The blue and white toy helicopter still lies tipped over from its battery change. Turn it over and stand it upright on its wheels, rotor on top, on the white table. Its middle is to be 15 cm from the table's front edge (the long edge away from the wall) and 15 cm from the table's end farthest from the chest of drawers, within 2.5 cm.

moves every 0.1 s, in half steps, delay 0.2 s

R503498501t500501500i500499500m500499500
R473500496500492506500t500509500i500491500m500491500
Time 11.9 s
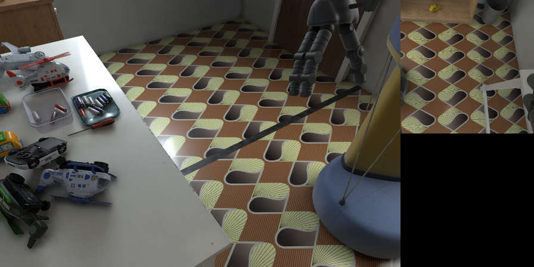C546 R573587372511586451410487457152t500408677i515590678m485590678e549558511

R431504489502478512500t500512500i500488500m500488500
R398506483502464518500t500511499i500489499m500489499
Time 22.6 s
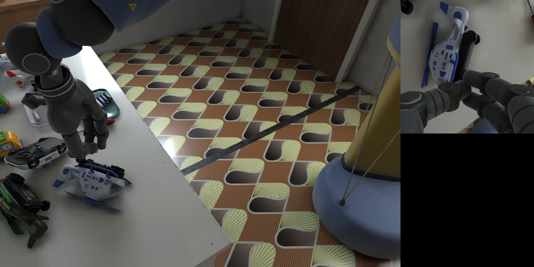C546 R442620355505599516517483597000t500493674i515504676m485504676e554503386

R501530485500520500500
R503554497
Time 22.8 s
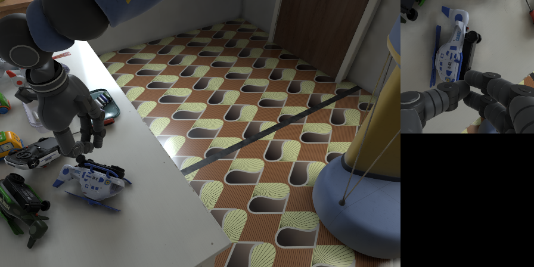C546 R442617352506599515525484596000t500490674i515508676m485508676e554503386

R506562506t500499501m500502500
R509554510t500500501
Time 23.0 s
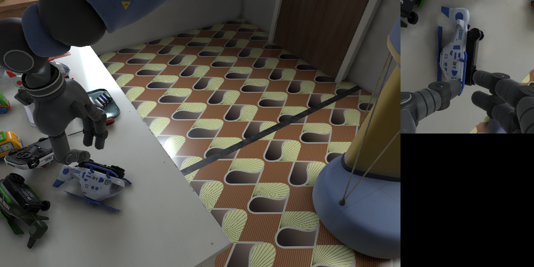C546 R441621350507599514533484593019t500478676i515520678m485520678e552509385

R509542508
R508534506
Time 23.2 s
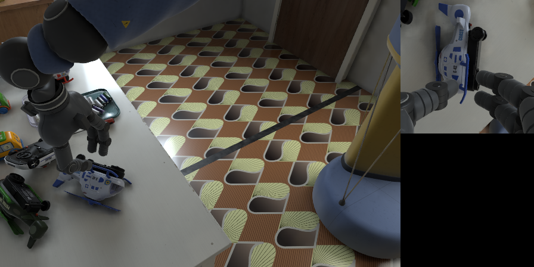C546 R442628351507599515533484593021t500477676i515521678m485521678e551512385

R504524505
hold
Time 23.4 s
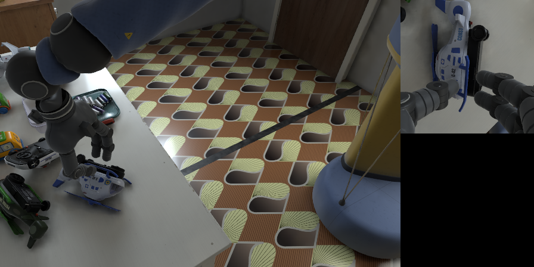C546 R442633352507599514533484593021t500477677i515521678m485521678e551513385

R503498503
hold
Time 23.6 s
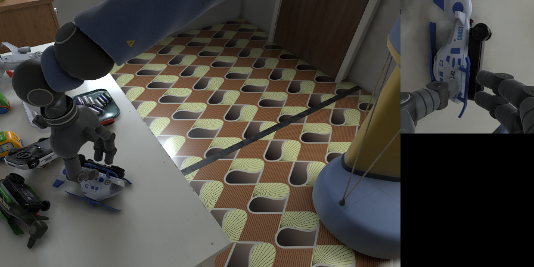C546 R442636352507599514533484593021t500477677i515521678m485521678e550514385

R504494501
hold
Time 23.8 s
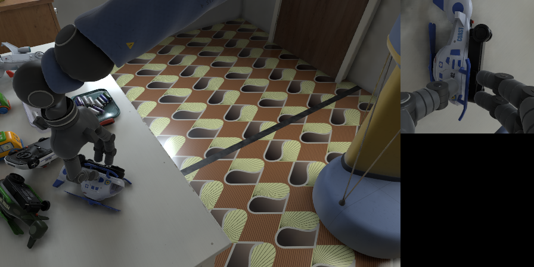C546 R442636352507599514533484593021t500477677i515521678m485521678e550514385

hold
R504494501
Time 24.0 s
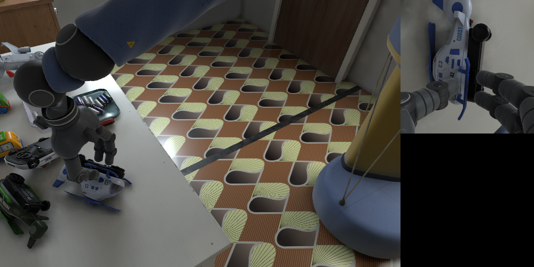C546 R442635352507599514533484593021t500477677i515521678m485521678e550514385

hold
hold
hold
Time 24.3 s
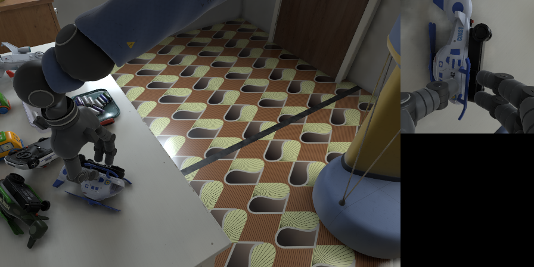C546 R442635352507599514533484593021t500477677i515521678m485521678e551514385

R503500501t500504500i500496500m500497500
R501504504t500506500i500495500m500495500
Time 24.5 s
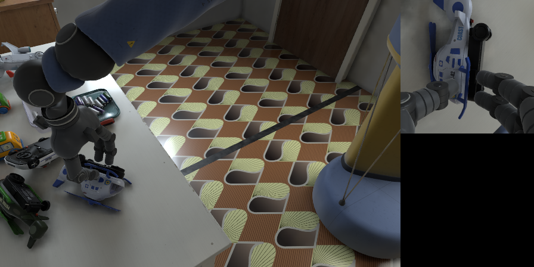C546 R442635352507599514533484593021t500477677i515521678m485521678e551514385

Ri500495500
Rt500506500i500495500m500495500
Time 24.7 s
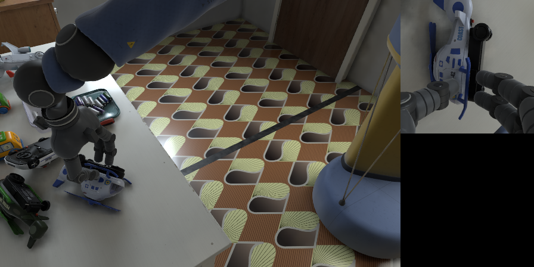C546 R442636352507599514533484593016t500480677i515519678m485519678e550514385

R504496501t500506500i500495500m500495500
Rt500506500i500495500m500495500
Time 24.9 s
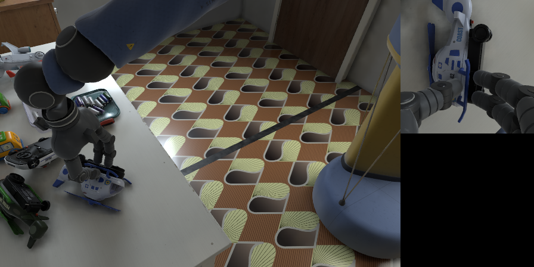C546 R442636352507599514533484593010t500484677i515516678m485516678e550514385

Rt500506500i500494500m500495500
Rt500499500i500494500m500495500
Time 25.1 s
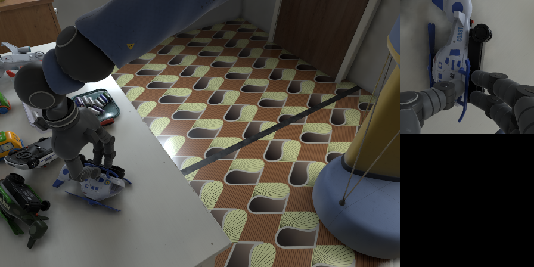C546 R442636352507599514533484593003t500487677i515513678m485513678e550514385

Rt500504498i500497499m500497499
Rt500512494i500492496m500492496
R504496501t500520490i500488493m500488494
